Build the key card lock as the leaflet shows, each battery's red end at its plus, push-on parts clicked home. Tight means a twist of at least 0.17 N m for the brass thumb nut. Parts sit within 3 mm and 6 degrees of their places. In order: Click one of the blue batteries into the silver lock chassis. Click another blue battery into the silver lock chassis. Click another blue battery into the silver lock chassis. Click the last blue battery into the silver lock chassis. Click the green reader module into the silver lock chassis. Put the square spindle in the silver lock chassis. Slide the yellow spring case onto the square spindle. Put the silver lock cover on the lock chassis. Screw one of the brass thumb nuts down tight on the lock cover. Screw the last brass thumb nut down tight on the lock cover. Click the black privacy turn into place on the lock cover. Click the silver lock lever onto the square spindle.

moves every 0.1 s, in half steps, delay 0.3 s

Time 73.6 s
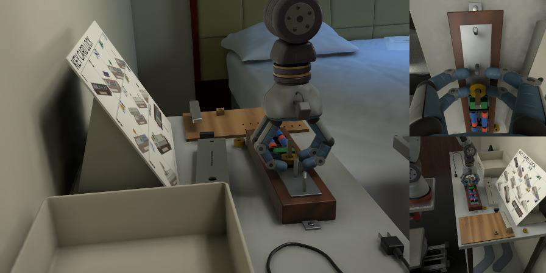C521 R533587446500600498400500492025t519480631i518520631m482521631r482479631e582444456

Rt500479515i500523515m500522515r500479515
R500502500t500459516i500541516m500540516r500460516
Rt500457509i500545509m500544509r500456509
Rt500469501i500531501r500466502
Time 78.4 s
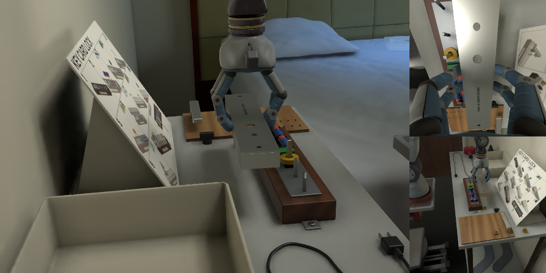C521 R518568460499600500400499495051t519467646i518534646m482534646r482466646e589442462

R508544500
R500528500
R500510500
hold
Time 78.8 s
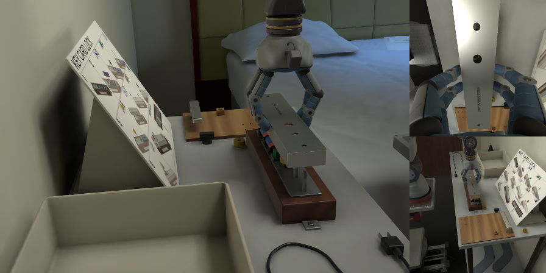C521 R531571461499600500400499491051t519467646i518534646m482534646r482466646e596440463

hold
R497500500
R497502500
R500506500503500500500
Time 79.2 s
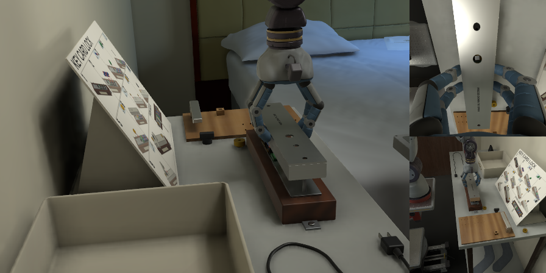C521 R532575461500600500400500491051t519467646i518534646m482534646r482466646e593441463

R500508500
R500510500
R500512500
R500516500
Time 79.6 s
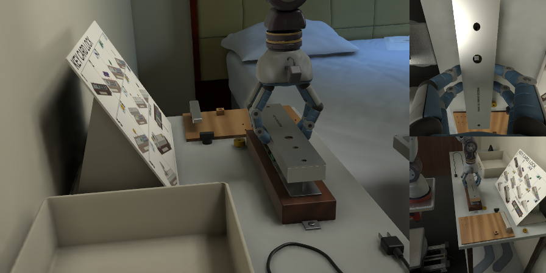C521 R531576461500600501400500491051t519467646i518534646m482534646r482466646e592441463

R500518500
R500518500
R500516500
R500514500
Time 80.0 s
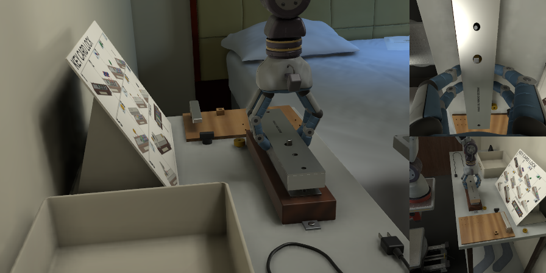C521 R531580461500600501400500491051t519467646i518534646m482534646r482466646e589442462

R500510500
hold
R501502501500500500500
hold
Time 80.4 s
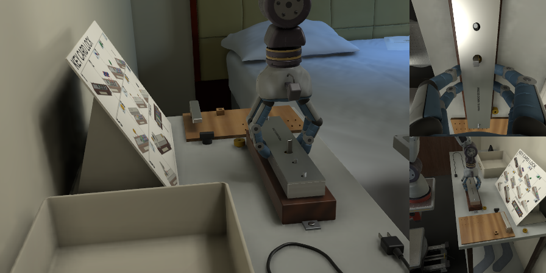C521 R531583461500600501400500491051t519467646i518534646m482534646r482466646e586443462

hold
hold
R501502501501498499500
R501504501
R500504500
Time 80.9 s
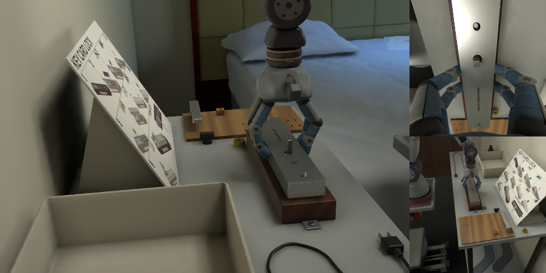C521 R531583461500600500400500491051t519467646i518534646m482534646r482466646e585443462

hold
hold
R500504500501500499500t500513497i500481496m500480496r500519496
R500502500t500499500i500499500m500499500r500501500
Ri500501500m500501500r500499500
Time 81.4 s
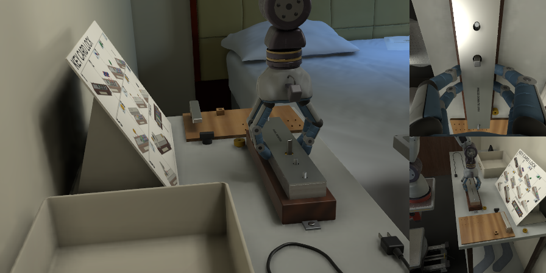C521 R531584461500600501401500490051t519467646i518534646m482534646r482466646e585443462

R500500500
Rt500501500
R500496500t500499500i500501500m500501500r500499500
R500488500t500496500i500504500m500504500r500496500
